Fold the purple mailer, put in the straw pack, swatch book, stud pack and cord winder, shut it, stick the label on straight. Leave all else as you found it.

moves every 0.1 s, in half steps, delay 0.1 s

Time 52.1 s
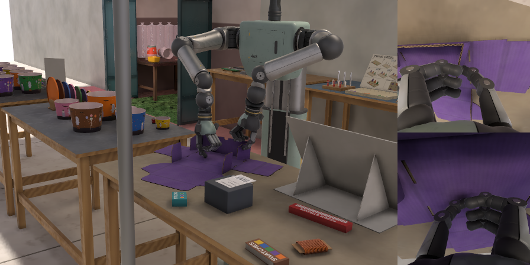C515 R509656732502598482584489447000t500502644i523511608m500512608r477511608e480549805 L547643723484598514572521434000t500500645i523489608m500489608r477489608e625540711

L496496555
L504500551
L506504538
L505502519
L507494485
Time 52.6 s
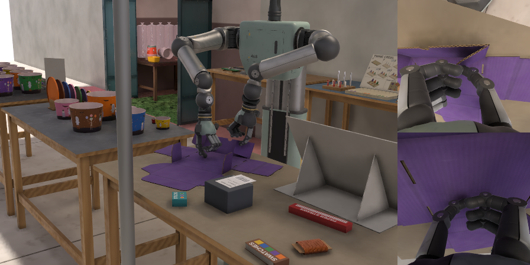C515 R509656732502598482584488447000t500501643i523511608m500512608r477511608e480550805 L546642736484598514572521434000t500500645i523489608m500489608r477489608e623541711

L511486453
L525486441e534480496
L542492449
L551500466
Rt500479509 L560504475498500499500
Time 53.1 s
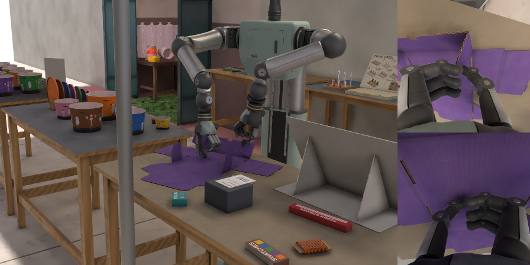C515 R509656732502598482584488447000t500501643i523511608m500512608r477511608e481549805 L550640728484598514572521434000t500500645i523489608m500489608r477489608e630538710

L565498464496496495500
L568494451495492491500
Rt500479510 L568500441491490488500
L568510438491488488500e533490503
L567514436491488488500
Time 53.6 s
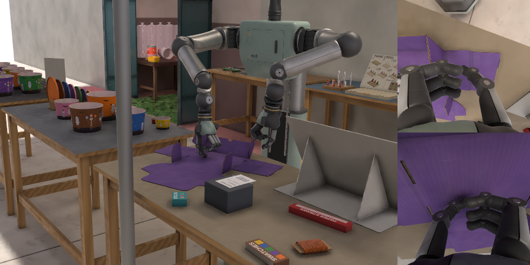C515 R509656732502598482584489447000t500501643i523511608m500512608r477511608e481549805 L570640715488599510576515437000t500500645i523489608m500489608r477489608e645537711

L563520438491490488500
L556540447490488487500
L542554459491488488500
L520550477493492492500
L504538495
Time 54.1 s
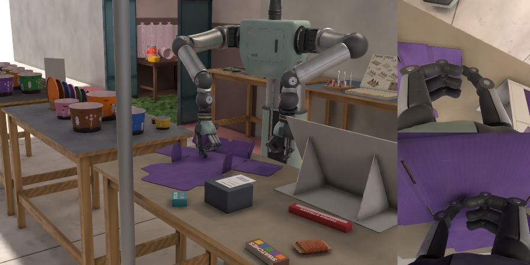C515 R509656732502598482584489447000t500501644i523511608m500512608r477511608e481549805 L586648700498600501583502445000t500500645i523489608m500489608r477489608e649539711

L496528505
L496522502
Rt500478509 L497514500
hold
hold
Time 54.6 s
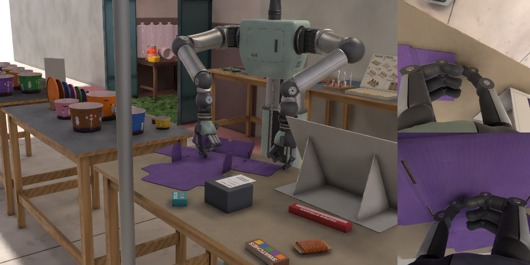C515 R509656732502598482584488447000t500501644i523511608m500512608r477511608e481549805 L587656699500600500584500446000t500500645i523489608m500489608r477489608e647543711

L488500506
L480498510
L479498511t500501501e480496497
L484498511
L488492509
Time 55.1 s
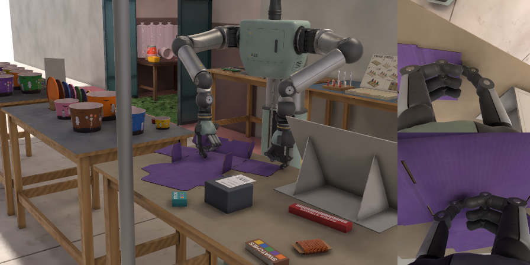C515 R509656732502598482584489447000t500501644i523511608m500512608r477511608e481549805 L584655700500600499584500446000t500500645i523489608m500489608r477489608e645543711

L491486505t500497499
L492482504
L492476504t500495497
Rt500478508 L491474505502500504500t500494497
L488472506507500508500t500493496
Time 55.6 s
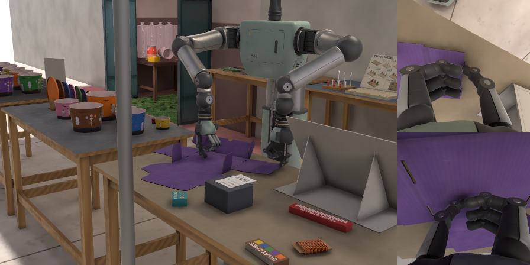C515 R509656732502598482584489447000t500501644i523511608m500512608r477511608e480549805 L583652701500600499584500446000t500504647i523489608m500489608r477489608e644541711

L488470506507500510500t500492496
L484468508509502512500t500490495
L481468511509502515500t500489495
L479472511509500517500t500489494
L477476513512500517500t500488494
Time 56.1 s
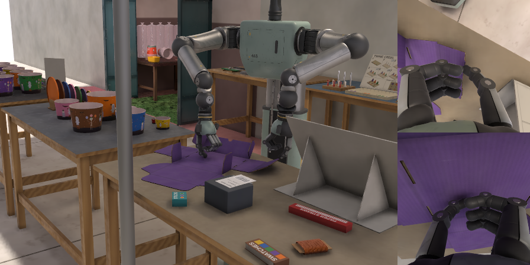C515 R509656732502598482584489447000t500500643i523511608m500512608r477511608e480549805 L581644703491599505583510446000t500505647i523489608m500489608r477489608e651538712

L477480513512500517500t500488493
Rt500480509 L487488507511500519500t500488494
L498498499511500519500
L521506486511500516500t500498500
L537514475511500516500t500505503e543506513
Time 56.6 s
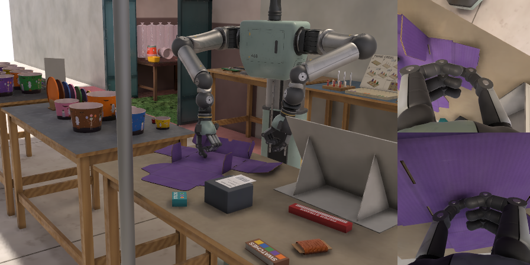C515 R509656732502598482584488447000t500501643i523511608m500512608r477511608e480549805 L578640704476596515581528448000t500493641i523489608m500489608r477489608e659539714

L541528473509500515500t500507504e535512510
L535534477506500512500
L523526487505500506500
hold
hold
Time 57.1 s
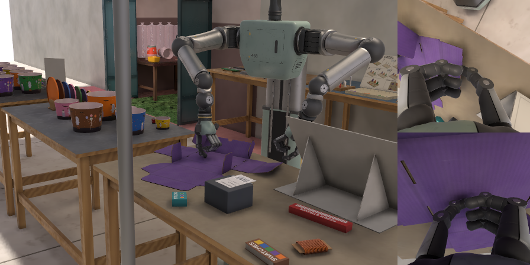C515 R509656732502598482584489447000t500501643i523511608m500512608r477511608e480549805 L587646699466592522577540450000t500499644i523489608m500489608r477489608e668543717

hold
L499500502
hold
hold
L499500502
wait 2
Rt500479510 L499534502504500505500
L496564505505500509500
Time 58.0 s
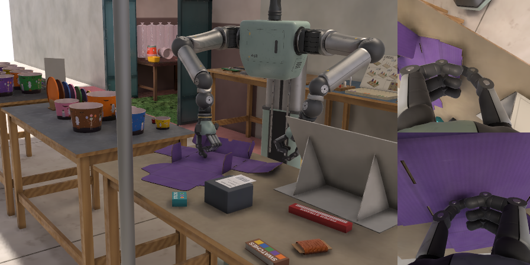C515 R509656732502598482584489447000t500501643i523511608m500512608r477511608e480549805 L587646699466591522577541450000t500499645i523489608m500489608r477489608e668543717

L486550512
L469518517
Rt500478509 L463502519500500503500
L463494515504500508500
L464464508507500510500
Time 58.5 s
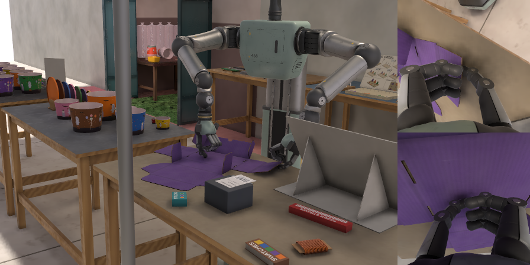C515 R509656732502598482584489447000t500501644i523511608m500512608r477511608e480549805 L581656702461589525574546452000t500500645i523489608m500489608r477489608e664549715

L462434504507500510500e501478498
L460426502
L461434505502500504500
L462442506502500501500
L461444508
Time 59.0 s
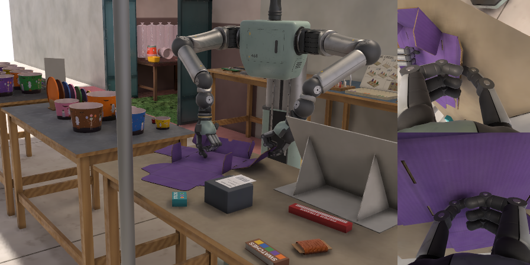C515 R509656732502598482584489447000t500501644i523511608m500512608r477511608e480549805 L572641703455585528571553454000t500501646i523489608m500489608r477489608e664544715

L443446514498500496500
L425448523496500492500
Rt500478508 L410458534493500490500t500498499e423472481
L404470542491500485500e405474482
L408488550489500484500e395484489
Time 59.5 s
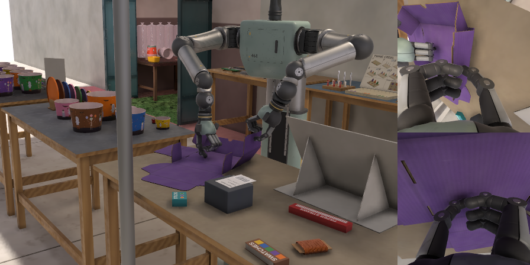C515 R509656732502598482584489447000t500501644i523511608m500512608r477511608e480549805 L556628708459587526573548452000t500501645i523489608m500489608r477489608e652538712

L413502554491500485500t500498499e392492495
L428512548491500488500e407496499
L445518536493500492500e428500502
L471512521498500496500
L499502502
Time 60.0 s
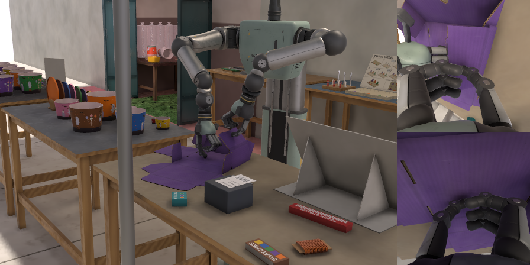C515 R509656732502598482584488447000t500501643i523511608m500512608r477511608e481549805 L536628719470593519578536449000t500500645i523489608m500489608r477489608e627536711

L540496475505500506500
L572492452507500513500
L591490441511500516500t500501500
L588490444509500515500
L579500447507500510500e581504509
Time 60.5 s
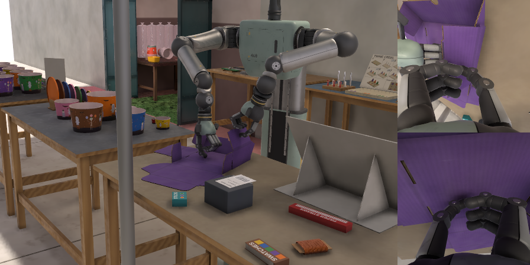C515 R509656732502598482584488447000t500501643i523511608m500512608r477511608e481549805 L544627714465591522576541450000t500499644i523489608m500489608r477489608e643537711

L573510451504500505500t500501501e560500511
Rt500479509 L569514452503500502500
L565506454503500502500
L535464471499500502500
L497422488493500500500
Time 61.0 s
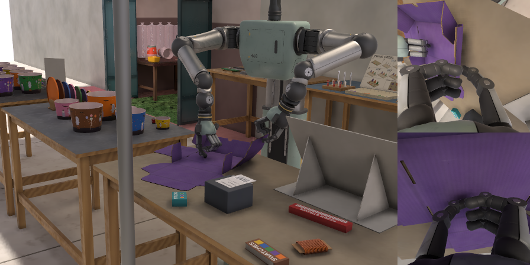C515 R509656732502598482584488447000t500501643i523511608m500512608r477511608e480549805 L566628700458587527573550453000t500500645i523489608m500489608r477489608e660538714

L453426492488500496500
L423454486486500495500e434468484
Rt500480509 L407500479486498495500
L406534475485498496500
L410554479485498496500
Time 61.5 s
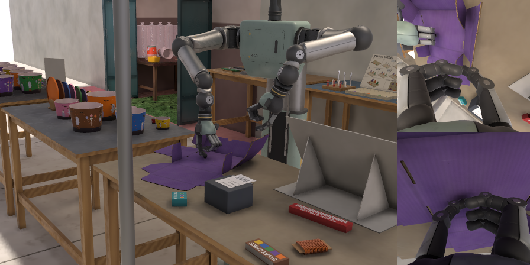C515 R509656732502598482584488447000t500501643i523511608m500512608r477511608e481549805 L555615694460590518574543449000t500500645i523489608m500489608r477489608e651531712

Rt500479510 L410554479485498496500
L406542481482498497500
L408528482481498495500
L440512489485498496500
hold
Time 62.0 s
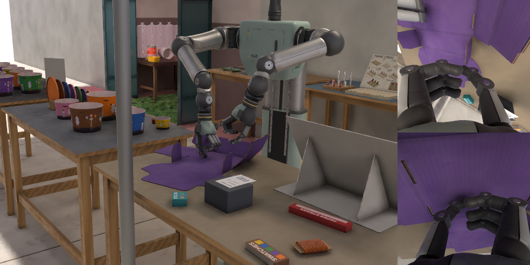C515 R509656732502598482584489447000t500502644i523511608m500512608r477511608e480549805 L531627688463593504576533444000t500500645i523489608m500489608r477489608e624536711

hold
Rt500477509 L503500500
Rt500477509
hold
Lt500503501i500499505m500499504r500499505
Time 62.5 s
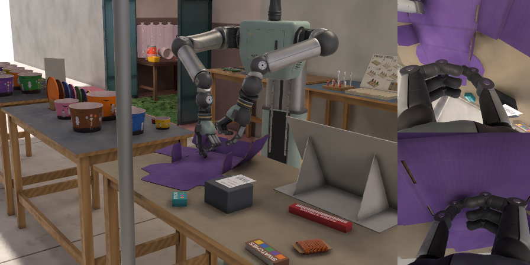C515 R509656732502598482584489447000t500501644i523511608m500512608r477511608e480549805 L528627687464593501577531444000t500500645i523489608m500489608r477489608e621536711

Lt500521506i500484524m500491521r500484524
Lt500545507i500448535m500467536r500448535
Lt500557503i500424520m500451532r500424520
Lt500553496i500429497m500449515r500429497
Lt500537493i500458486r500458486
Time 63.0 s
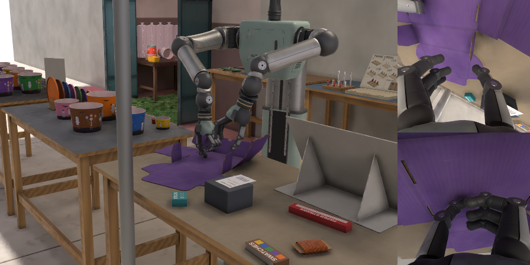C515 R509656732502598482584488447000t500501644i523511608m500512608r477511608e480549805 L528627687464593501577531444059t500536653i523441645m500459645r477441645e621536711

Lt500523493i500483489m500485499r500483489
Li500494495m500495499r500494495
hold
L497504500t500499499m500504500
L496510502t500495499i500498498m500507500
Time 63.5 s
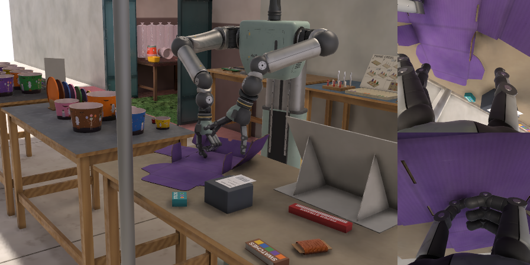C515 R509656732502598482584488447000t500501644i523511608m500512608r477511608e480549805 L528627687464593501577531444126t500574646i523399631m500426647r477399631e621536711

Rt500477508 L498514503t500492499m500510500e492500501
L499516502t500490499m500510500
L497516500t500491499m500510499
L500520500t500492500m500510500
L499518502t500493500m500510500
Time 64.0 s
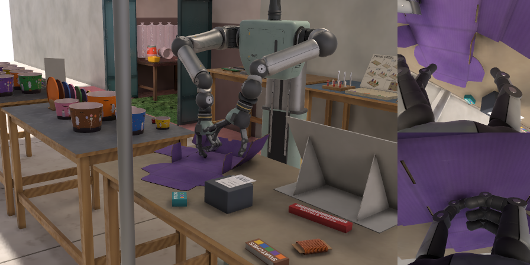C515 R509656732502598482584488447000t500501643i523511608m500512608r477511608e481549805 L528630688464593501577531444107t500564645i523397629m500439647r477397629e620537711

L499520502t500494500m500511500
L499518502t500493500m500511500
Rt500479509 L499518502t500493500m500511500
L497518500t500492500m500511500
L500520500t500491500m500512500
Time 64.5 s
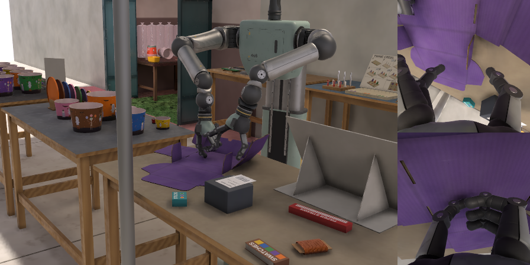C515 R509656732502598482584488447000t500500643i523511608m500512608r477511608e481549805 L528636688464593501577531444079t500553645i523397629m500457647r477397629e619540711

L499518502t500491500m500512500
L499518502t500491500m500511500
L497518500t500491500m500505500
L499518502t500491500m500504500
L499518502t500490500
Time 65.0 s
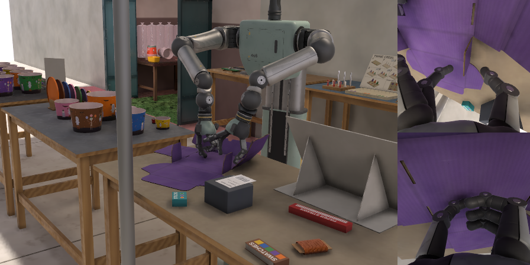C515 R509656732502598482584488447000t500500643i523511608m500512608r477511608e481549805 L528641688464593501577531444053t500543645i523397629m500472647r477397629e618543712

L500518500t500489500
Rt500480510 L500514500t500498499m500504499
L499512502t500493498i500504503m500512497r500502502
L499510502t500496500i500501500m500499500r500501500
Lt500496499m500502499
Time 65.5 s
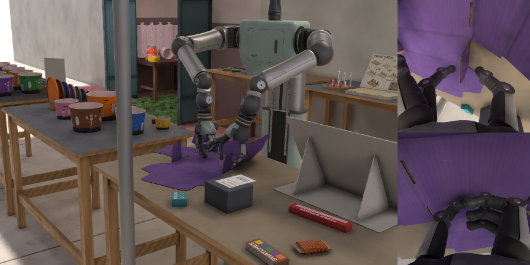C515 R509656732502598482584489447000t500501643i523511608m500512608r477511608e481549805 L528645688464593501577531444035t500531645i523398630m500478646r477397629e617546712

Lt500498500i500497498m500494501r500498498
Rt500478509 Li500499500r500498498
Li500499500
hold
Lm500501500r500496496
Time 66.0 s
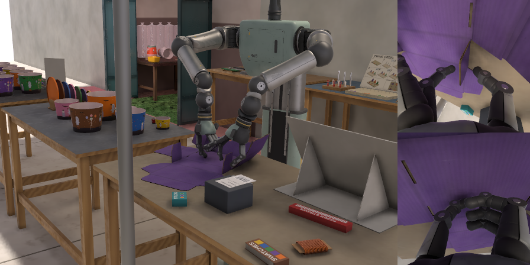C515 R509656732502598482584488447000t500502644i523511608m500512608r477511608e480549805 L528646688464593501577531444034t500528644i523397629m500475646r477401633e617546712

Lt500496500m500504500
Rt500477509
Lt500496500m500504500r500496496
Lt500496500m500504500
Lt500496500m500504500
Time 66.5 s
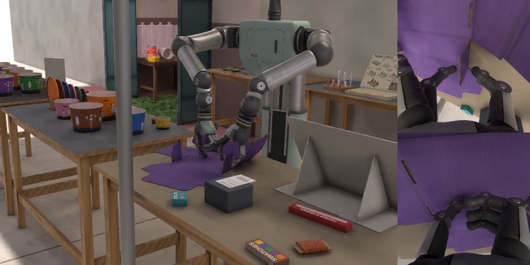C515 R509656732502598482584488447000t500502644i523511608m500512608r477511608e480549805 L528646688464593501577531444026t500524644i523398630m500479646r477402633e617546712

Lt500496500m500504500
Lt500496500m500504500
Lt500496500m500504500
Rt500477508 Lt500496500m500504500
Lt500496500m500504500
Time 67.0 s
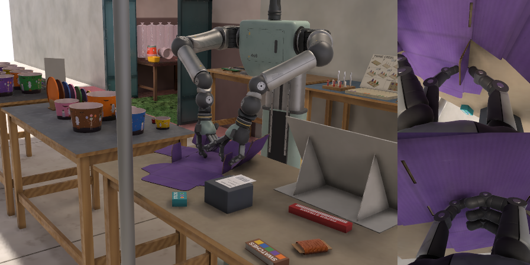C515 R509656732502598482584488447000t500501644i523511608m500512608r477511608e480549805 L528646688464593501577531444016t500519644i523398630m500485646r477402633e617546712

Lt500496500m500504500
Lt500496500m500504500
Lt500496500m500504500
Lt500496500m500504500
Lm500504500
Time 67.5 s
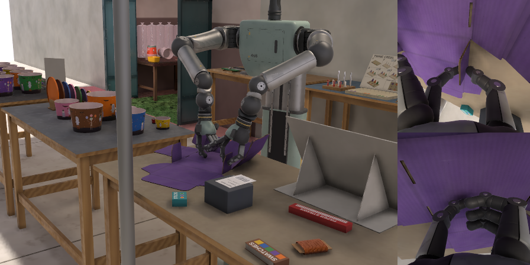C515 R509656732502598482584488447000t500500643i523511608m500512608r477511608e481549805 L528646688464593501577531444004t500513644i523398630m500491646r477402633e617546712

Lt500496500m500504500
Lt500501500m500501500
Lt500495498i500501500m500509496r500497497
Rt500479509 Lt500489495i500504503m500518490r500500499
Lt500484492i500506505m500523486r500503502
Li500506504m500522487r500504503
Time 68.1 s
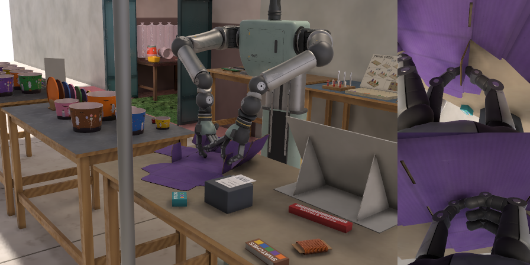C515 R509656732502598482584489447000t500500643i523511608m500512608r477511608e481549805 L528646688464593501577531444000t500510644i523404634m500495646r477404635e617546712

Li500504503r500503502
Li500503502r500502501
hold
Rt500479510 Lr500499499
hold
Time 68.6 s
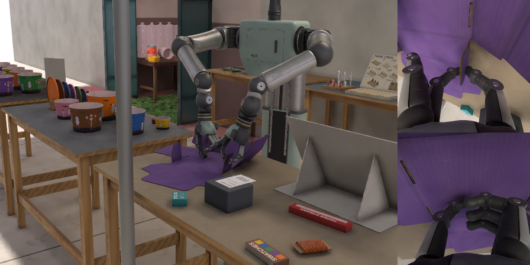C515 R509656732502598482584489447000t500501643i523511608m500512608r477511608e481549805 L528646688464593501577531444000t500510644i523413641m500495645r477415642e617546712

L497498500
hold
Rt500479509
Lt500485493i500498499
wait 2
L500494503
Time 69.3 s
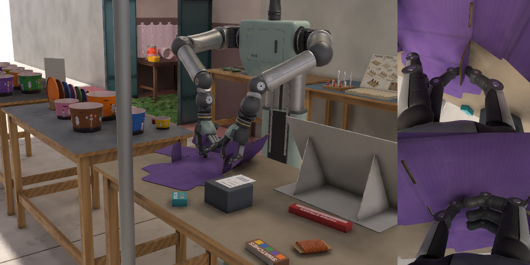C515 R509656732502598482584489447000t500501644i523511608m500512608r477511608e481549805 L528646688464593501577531444000t500510644i523412641m500495645r477416643e617546712

L502490507499500502500
Rt500478509 L504486511
L506484515498500503500
L508484519496500502500
L511484521496500502500
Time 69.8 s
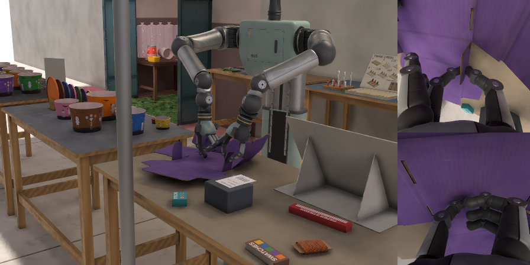C515 R509656732502598482584488447000t500501644i523511608m500512608r477511608e480549805 L529644690463593500576531443000t500510644i523411640m500495646r477416643e621545711

L512484524
L515486527499502502500
L515488529498502503500e521486496
L517492531496500502500e524492498
L517496533496500502500e524498498
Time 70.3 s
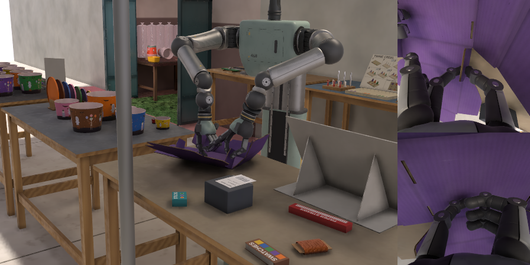C515 R509656732502598482584489447000t500501644i523511608m500512608r477511608e480549805 L532642695461592497576530442000t500510644i523411640m500495646r477416643e627543710

L517498533498500503500
L518504532499502502500
R495524506 L517508531499502502500
R495508506 L517510531497500500500
R493486510 L517514531497500500500
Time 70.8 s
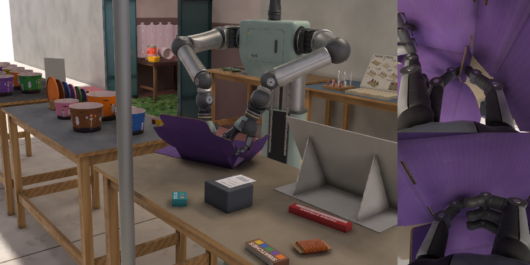C515 R509656732502598482584488447000t500501644i523511608m500512608r477511608e480549805 L536642701458590493575530441000t500510644i523411640m500495646r477416643e634543710

R482458524502502501500t500479507 L515518527
R471436541501500498500 L516522525500502500500
R469424554t500508497 L516528522
R471428561501500498500t500516494 L514534518
R474434566502500497500t500516494e459452559 L510536513
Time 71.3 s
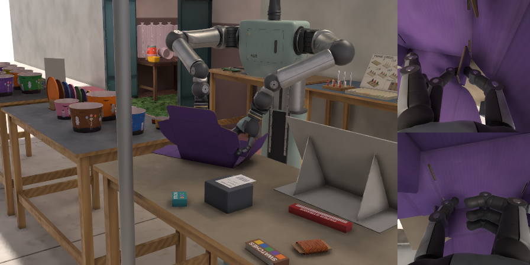C515 R504644740502599483584489447012t500482651i523511608m500512608r477511608e473541813 L538643706456589490574530440000t500507643i523411640m500493646r477416643e638545710

R479446573t500511496e461460564 L510536507t500490496m500525487e487514500
R486458580502500497500
R494474586 L506524499
R509500587502500497500t500502499
R522522583502500497500
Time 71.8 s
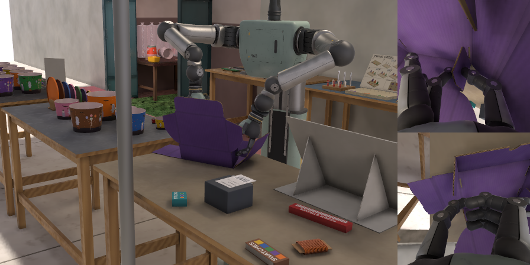C515 R499630760504599484584487447000t500499646i523511608m500512608r477511608e461532831 L539646708455589491574531440000t500503640i523411640m500490647r477416643e638546710

R530546569502500497500e487526530
R531560552502500497500e495530509 Lm500528485
R515554519e500530497
R496538489
R483520469
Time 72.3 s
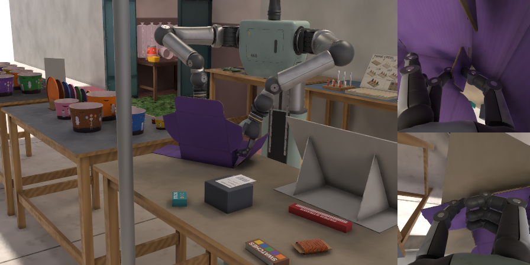C515 R505642776507599485583486447000t500500645i523511608m500512608r477511608e458539839 L539646708455589491574531440000t500502640i523411640m500490647r477416643e637546710

R479506461
R479506459
R477510457
R479514461
R480516464
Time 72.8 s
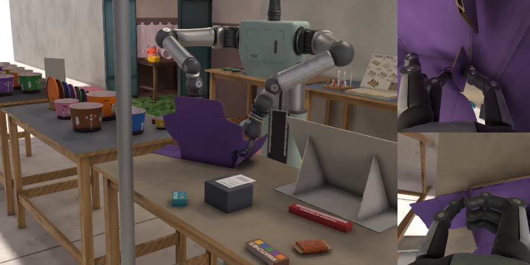C515 R500645766507599485583486447000t500500645i523511608m500512608r477511608e460541834 L539646708455589491574531440000t500502640i523411640m500489647r477416643e638546710

R476514459501500498500
R471510450504500498500e520502465
R467506447504500498500e521498456
R472504451504500498500
R481504465504500498500t500502499
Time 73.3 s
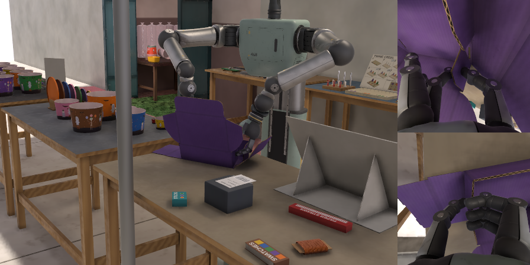C515 R493648754509599487583486447000t500499645i523511608m500512608r477511608e464542825 L539646708455589491573531440000t500502640i523411640m500489647r477416643e637546710

R491502475505500496500i500500501
R499510489t500501500
R504514495
R504512501
hold
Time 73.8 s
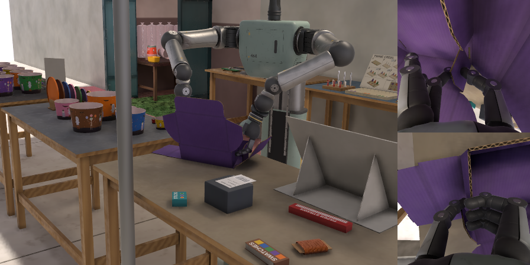C515 R491649748511599491583486446000t500500645i523511607m500512608r477511608e468544819 L539646708455589491573531440000t500502640i523411640m500489647r477416643e637546710

hold
Ri500500503 L500500500500500500500
hold
Ri500501504
Ri500501504
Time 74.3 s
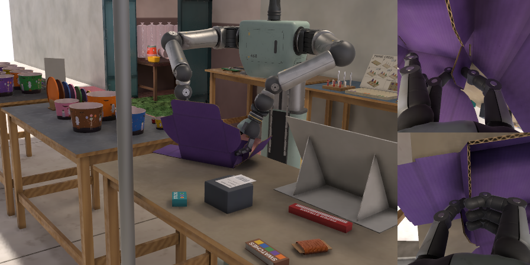C515 R491650748511599491583486446000t500500645i523510607m500512608r477511608e468544819 L538645707454588491573532440000t500503641i523411640m500490647r477416643e638546710

hold
L500498503500500500500
R502504504
Ri500502503
hold
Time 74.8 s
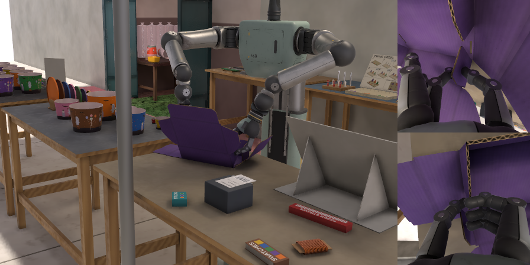C515 R491650748511599491583486446000t500500645i523511609m500512608r477511608e468544819 L538644707454588491573532440000t500503641i523411640m500490647r477416643e638545710

L500498503500500500500t500492496m500527486
hold
hold
hold
Ri500502502 Lt500492496m500523488r500495497
Lt500497499m500510496r500498499
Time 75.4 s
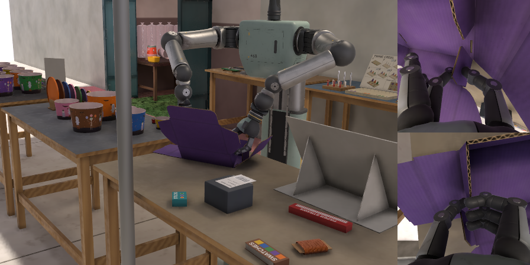C515 R491650748511599491583486446000t500500645i523511609m500512608r477511608e468544819 L538644707454588491573532440000t500504641i523411640m500491648r477416643e638545710

Lt500501500m500499500r500501500
Ri500501502 Lr500502501
Lt500501500m500500499
Lt500501500m500500499
Ri500501501 Lt500504501i500497498m500498499r500496498
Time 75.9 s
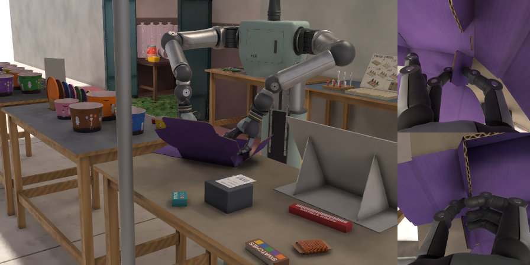C515 R491651748511599491583486446000t500500645i523512609m500512608r477511608e468544819 L538644707454588491573532440000t500505641i523411640m500488648r477416643e638545710

Lt500510502i500495496m500494499r500494496
Lt500517503i500491493m500491499r500489492
Ri500500499 Lt500517502i500492494m500491499
Lt500515501m500491499r500490492
Lt500508501r500492493
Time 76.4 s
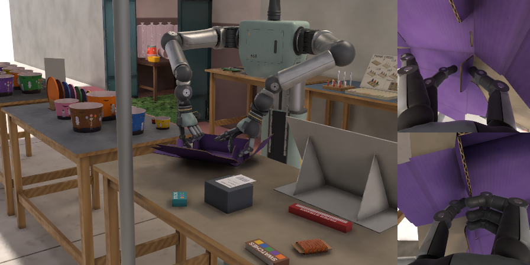C515 R491651748511599491583486446000t500500645i523512609m500512608r477511608e468544819 L538644707454588491573532440021t500519644i523406637m500480647r477406636e638545710

Li500496496m500497500r500494495
Ri500499500 Li500496496r500496497
L502500501
L506510502500500497500i500498498
L513524503499500494500
